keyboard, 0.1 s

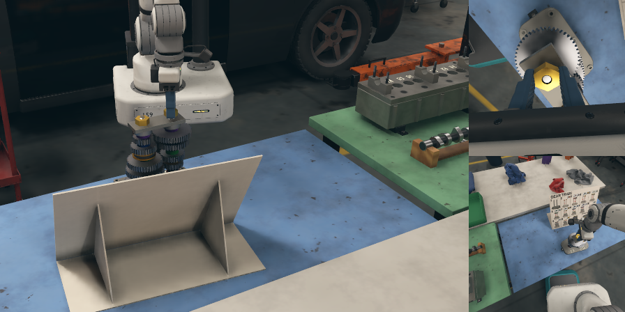R -144 669 1447, 0 100 0, 5 0 -100, 30. Base. Camera 902, 1 48 88, 100 -2 0

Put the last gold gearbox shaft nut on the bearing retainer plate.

> e12 x5
